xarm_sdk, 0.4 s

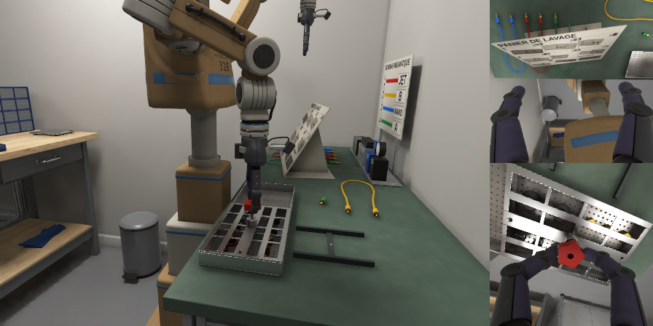R 262 -496 969, 0 0 -100, 26 -97 0, 31, tips 0 -25 146, 0 22 146. L 374 166 1357, 0 0 -100, 0 -100 0, 126, tips 0 75 146, 0 -74 147. Base. Camera 340 -1101 1218, -15 96 -25, 99 16 1
right.set_servo_cartesian([262.3, -495.8, 968.9, -179.9, -0.1, 15.1])
right.set_gripper_position(209)
right.move_thumb(0.0, -25.2, 145.7)
right.move_index(0.0, 22.5, 146.1)
left.set_servo_cartesian([373.9, 166.3, 1356.8, -179.9, 0.1, 0.0])
left.set_gripper_position(850)
left.move_thumb(0.0, 74.6, 146.0)
left.move_index(0.0, -74.1, 146.5)
base.move(0.0, 0.0, 0.0)

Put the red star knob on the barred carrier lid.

right.set_servo_cartesian([262.5, -496.2, 965.0, -179.9, -0.1, 15.1])
right.set_gripper_position(108)
right.move_thumb(0.0, -13.9, 142.6)
right.move_index(0.0, 6.5, 141.1)
left.set_servo_cartesian([374.0, 166.3, 1356.7, -180.0, 0.1, 0.0])
